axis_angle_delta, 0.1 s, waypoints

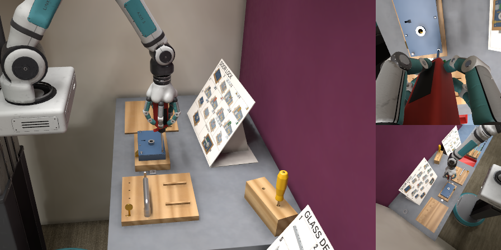R 459 99 1015, -1 1 -100, 45 -90 -1, 40, tips 0 -30 146, 24 -7 146, 14 22 145, -18 21 146, -27 -11 147. Base. Camera 355 -1101 1713, 14 85 -51, 99 -15 2

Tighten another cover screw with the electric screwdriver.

position: -5.8 0.2 2.6; rotation: 0.02 -0.04 -1.00 9.9; gripper: 2.5; thumb: 0.0 2.8 -1.5; index: -3.4 1.1 -2.4; middle: -1.7 -2.9 -2.1; ring: 2.2 -2.7 -2.3; little: 3.3 1.4 -2.4
base: 0.0 0.0 0.0
